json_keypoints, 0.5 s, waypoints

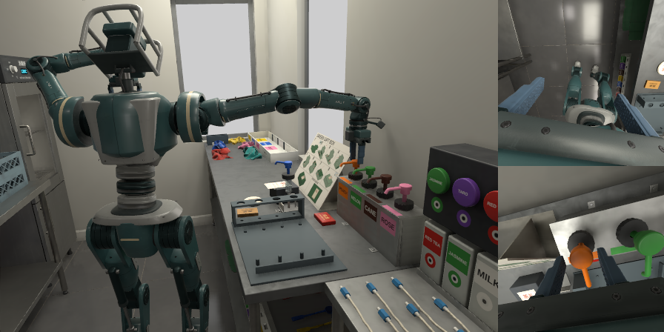R 181 -806 248, 0 1 -100, -97 -25 -1, 50. L 322 144 488, 0 0 -100, 0 -100 0, 110. Base. Camera -1062 -490 595, 96 8 -28, 7 -100 -5
{"right": {"points": [180.1, -807.3, 368.3, 214.7, -797.7, 248.5, 146.6, -815.0, 248.1]}, "left": {"points": [321.9, 144.2, 607.5, 321.8, 79.2, 487.5, 321.8, 209.2, 487.5]}, "base": [0.0, 0.0, 0.000]}

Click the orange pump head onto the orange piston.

{"right": {"points": [176.8, -788.9, 402.6, 211.4, -779.4, 282.8, 143.2, -796.7, 282.4]}, "left": {"points": [321.9, 144.1, 607.4, 321.9, 79.1, 487.4, 321.9, 209.1, 487.4]}}
